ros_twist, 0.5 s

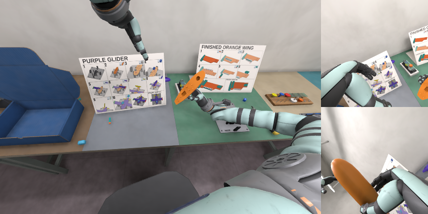R 415 -258 1033, -6 89 46, 100 2 9, 39, tips 12 10 105, 18 62 105, 3 61 105. L 448 -92 1212, -14 -36 -92, -99 4 14, 63, tips 13 -1 104, 18 -77 105, 4 -77 105. Base. Head -19 46. Camera 126 -28 1375, 57 -23 -79, -33 -94 4

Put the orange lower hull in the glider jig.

right_twist: {linear: {x: -0.013, y: 0.046, z: 0.042}, angular: {x: 0.57, y: 0.35, z: -0.18}}
right_gripper: {position: 0.024}
right_thumb: {thumb_x: 0.000, thumb_y: 0.000, thumb_z: 0.000}
right_index: {index_x: 0.000, index_y: 0.000, index_z: 0.000}
right_middle: {middle_x: 0.000, middle_y: 0.000, middle_z: 0.000}
left_twist: {linear: {x: -0.047, y: -0.190, z: -0.106}, angular: {x: -0.38, y: 0.14, z: -0.03}}
left_gripper: {position: 0.063}
left_thumb: {thumb_x: 0.000, thumb_y: 0.000, thumb_z: 0.000}
left_index: {index_x: 0.000, index_y: 0.000, index_z: 0.000}
left_middle: {middle_x: 0.000, middle_y: 0.000, middle_z: 0.000}
cmd_vel: {linear: {x: 0.000, y: 0.000}, angular: {z: 0.000}}
head: {pan: 0.00, tilt: 0.00}
